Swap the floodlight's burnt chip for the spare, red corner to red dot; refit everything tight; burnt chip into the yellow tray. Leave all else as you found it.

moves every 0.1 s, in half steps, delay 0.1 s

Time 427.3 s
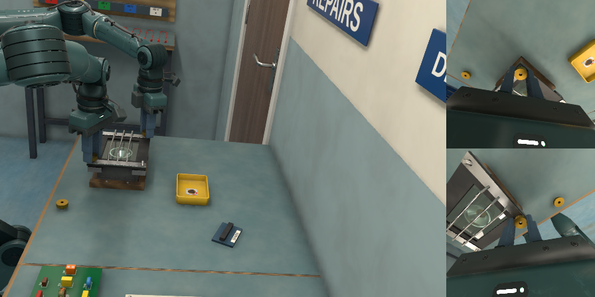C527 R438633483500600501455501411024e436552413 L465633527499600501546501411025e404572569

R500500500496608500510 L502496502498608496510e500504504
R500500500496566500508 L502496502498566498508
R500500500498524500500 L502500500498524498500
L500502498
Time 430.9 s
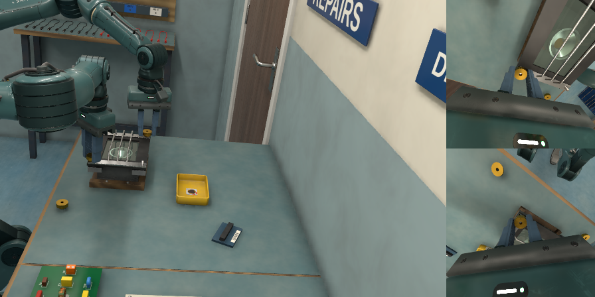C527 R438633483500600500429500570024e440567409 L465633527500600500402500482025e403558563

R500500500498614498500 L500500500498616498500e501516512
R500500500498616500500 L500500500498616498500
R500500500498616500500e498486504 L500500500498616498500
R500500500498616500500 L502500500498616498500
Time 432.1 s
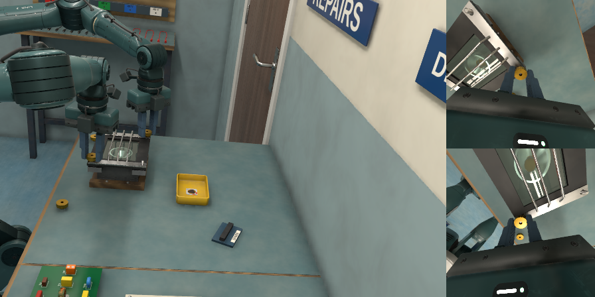C527 R438633484500600500593500463024e438559411 L465633527500600500584500554025e404568568

R500500500498616500500e495478506 L502498502500616498500
R498500500498616500500 L502498502500616498500
R498502498498616500500 L502498502500616496500e500508504
R498500500498616500500 L502498502498616496500
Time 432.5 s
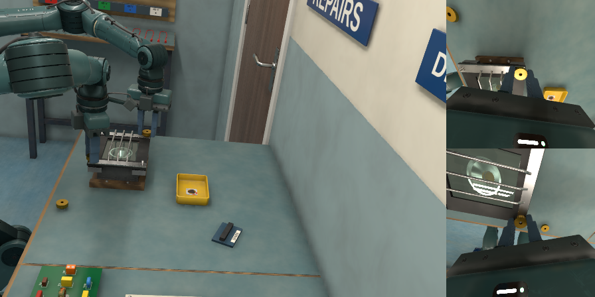C527 R438633483500600501540501408024e437556412 L465633527499600500598501479025e404571569

R498500500496616500500 L502498502498616496500e500506504
R498500500496614500500 L502498502500614496500
R498500500498616500500e491474513 L502498502500614496500
R498500500498616500500 L502498502498616496500
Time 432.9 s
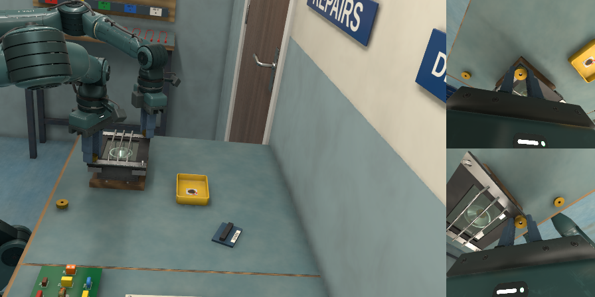C527 R438633483500600501455501411024e436552413 L465633527499600501546501411025e404572569

R500500500498608500510 L502498502498608496510e500504504
R500500500498568500508 L502498502498568498508
hold
R500500500
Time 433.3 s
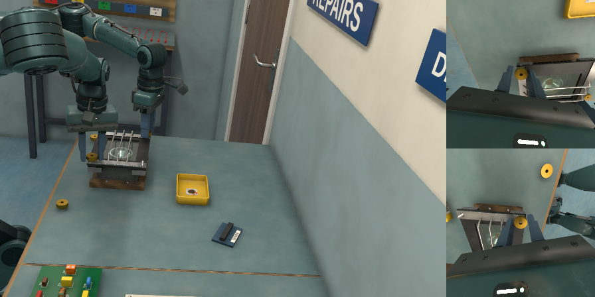C527 R438633483501600500407501464032e435547415 L465633527500600501476500403033e404573570

hold
hold
hold
R500500500500452502500 L500500500500452500500
R500500500500402502500 L500500500500402502500e500492498
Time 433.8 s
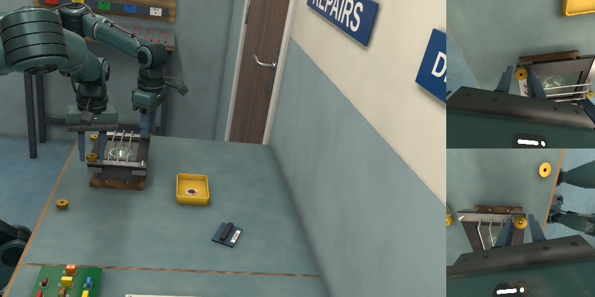C527 R438633483500600500408500460032e435547415 L465633527500600500479500402033e404574570

R500500500502386500500 L500500500500386502500
R500500500502384500500 L500500498500384502500e498488498
R500500500500382500500 L498500498500384502500
R502500500500384500500e506516496 L500500500500384502500
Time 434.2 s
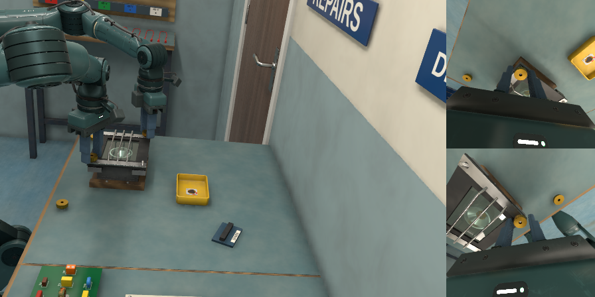C527 R438633483500600500482500402032e437554413 L465633527500600500569500428033e404571570

R500500500502386502500 L500500500500384502500
R500502500502384502500 L500500500500384502500e500488496
R500500500502384500500 L500500500500384502500
R500500500502384500500e504512496 L500500500500384502500
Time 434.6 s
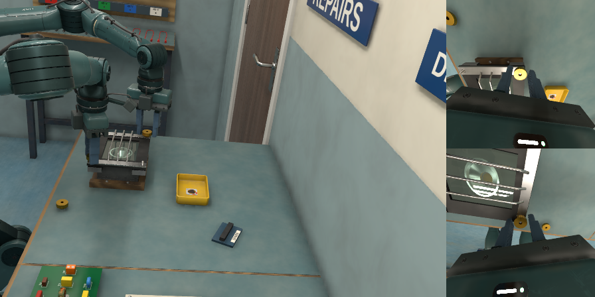C527 R438633483500600500564500423032e438558411 L465633527500600500600500508033e404569569

R500500500500384500500 L500500500500384502500
R500500500500384500500 L500500500500384502500e499484494
R500500500502384500500 L500500500500384502500
R500500500502384502500 L500500500500384502500
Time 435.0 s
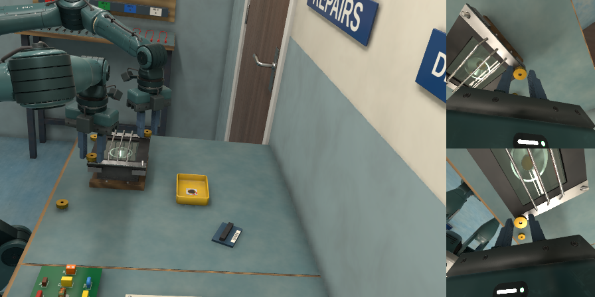C527 R438633483500600500599500490032e439560411 L465633527500600500566500576033e404567568

R500500500500384502500e502510498 L500500500500384502500e499488494
R500500500500384500500 L500500500500384502500
R500500500502384500500 L500500500500384502500e499484492
R500500500502384502500 L500500500500384502500
